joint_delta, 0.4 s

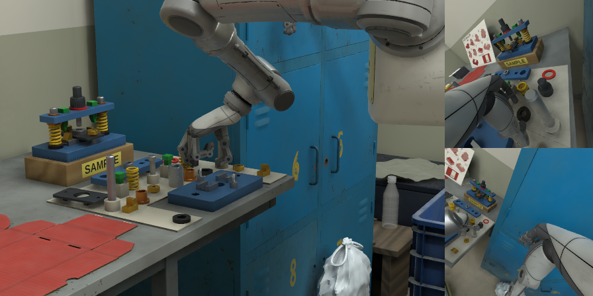R joints -30 74 69 131 -89 103 -141, 287 -456 312, -10 12 -99, 94 -31 -14, 104, tips 9 -10 133, 25 112 135, 7 113 135, -11 113 131. L joints 97 -6 -108 94 61 -84 153, 492 -229 20, 5 -7 -100, -92 -39 -2, 26, tips 15 -21 122, 17 -81 124, 7 -47 80, -11 -43 71. Torso joints 707. Camera 89 1317 466, 22 -94 -25, -97 -23 -1

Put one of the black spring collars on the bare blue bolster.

R500502501499501501500500 L456497504482464483480501t500500500i500500500m500500500r500500499 T499
